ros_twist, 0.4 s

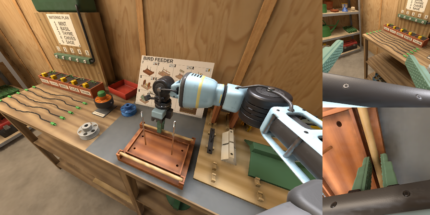R 571 -133 47, -11 10 -99, 76 -63 -15, 17. L 285 556 343, 98 19 -9, 17 -97 -16, 110. Base. Head -16 38. Camera 189 -24 482, 76 -22 -62, -28 -96 0

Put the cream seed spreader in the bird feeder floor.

right_twist: {linear: {x: 0.001, y: -0.003, z: 0.022}, angular: {x: 0.00, y: 0.00, z: 0.00}}
right_gripper: {position: 0.026}
left_twist: {linear: {x: 0.000, y: 0.000, z: 0.000}, angular: {x: 0.00, y: 0.00, z: 0.00}}
left_gripper: {position: 0.110}
cmd_vel: {linear: {x: 0.000, y: 0.000}, angular: {z: 0.000}}
head: {pan: 0.00, tilt: 0.00}
